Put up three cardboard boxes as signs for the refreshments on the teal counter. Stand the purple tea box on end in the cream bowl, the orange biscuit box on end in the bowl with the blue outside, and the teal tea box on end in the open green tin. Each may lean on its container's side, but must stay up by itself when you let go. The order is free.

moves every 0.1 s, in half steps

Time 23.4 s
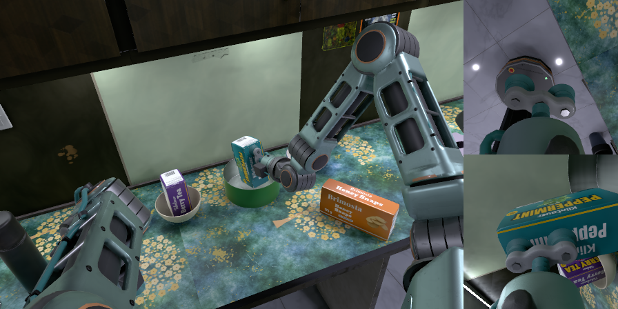C535 R509643447450520584514598485000e569558404 L445636332500600500545500589040e473554266

R505510555526508522500
R503514561521506518500
R505518562512504513500
R506520558
R504512536
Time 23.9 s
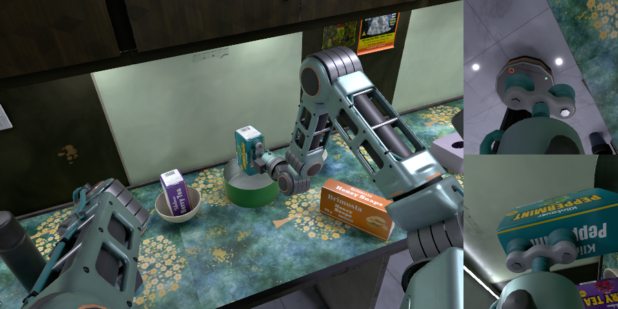C535 R510647462452500588500600500000e547567402 L445636332501600500545500589040e473554266

hold
R499498497
hold
R500506500
R500534500 L501500503
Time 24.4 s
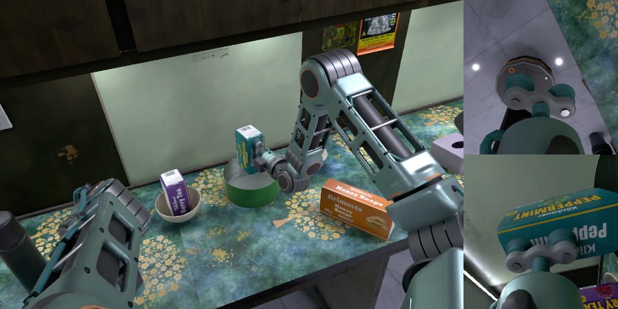C535 R510648463452501588500600499000e547568403 L445636331501600500545500589040e473554266

R501564498
R500584500502500501500
R500586500
R500568500
R501544498
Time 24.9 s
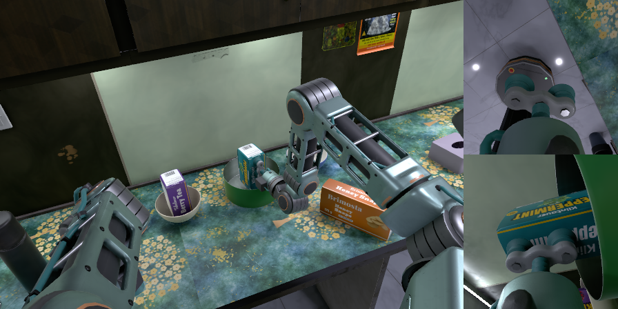C535 R510667463452500588500600500000e541586408 L445636332501600500545500589040e473554266

R501530498
R501524498
R500516500
R500510500500500500530
hold
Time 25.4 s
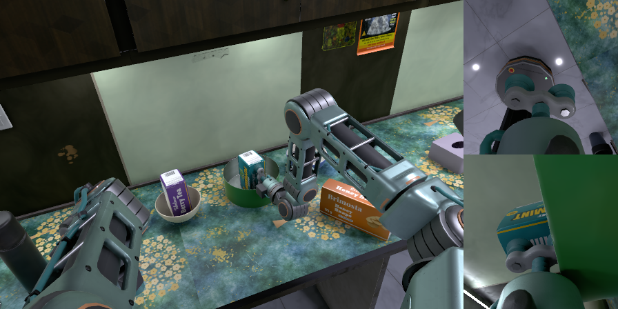C535 R510673463452500588500600500000e540591409 L445636332501600500545500589040e473554266

hold
R500500500
hold
hold
hold
hold
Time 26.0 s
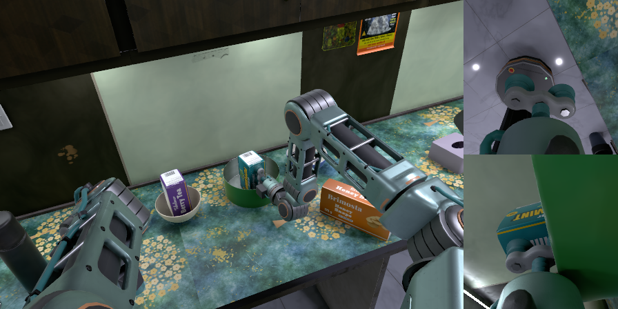C535 R510673463452500588500600500040e540592409 L445636332501600500545500589040e473554266

R506480489
R512460479499500497500
R512446479489496490500
R511444483478494484500
R526456482473494480500
